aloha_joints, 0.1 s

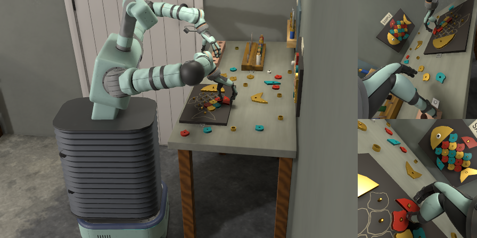R joints 116 47 -89 112 93 -99 134, 547 -39 36, -1 0 -100, 99 -14 -1, 32, tips 12 17 104, 18 62 105, 3 62 105. L joints -41 109 65 115 129 -58 5, 480 320 104, 0 0 -100, -76 65 0, 81, tips 13 10 103, 18 -89 104, 3 -90 105. Torso joints 117. Base. Camera 474 -1716 897, -7 86 -50, 100 5 -6
[-0.724, 1.905, 1.126, 2.010, 2.245, -1.008, 0.089, 1.00, 0.013, 0.010, 0.103, 0.018, -0.089, 0.104, 0.003, -0.090, 0.105, 2.019, 0.818, -1.556, 1.963, 1.619, -1.723, 2.340, 0.40, 0.012, 0.017, 0.104, 0.018, 0.062, 0.105, 0.003, 0.062, 0.105, 0.117, 0.000, 0.000, 0.000]

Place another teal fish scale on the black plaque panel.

[-0.724, 1.905, 1.126, 2.010, 2.245, -1.009, 0.090, 1.00, 0.013, 0.010, 0.103, 0.018, -0.089, 0.104, 0.003, -0.090, 0.105, 2.031, 0.826, -1.551, 1.966, 1.637, -1.728, 2.334, 0.41, 0.013, 0.016, 0.104, 0.018, 0.062, 0.105, 0.003, 0.062, 0.105, 0.117, 0.000, 0.000, 0.000]
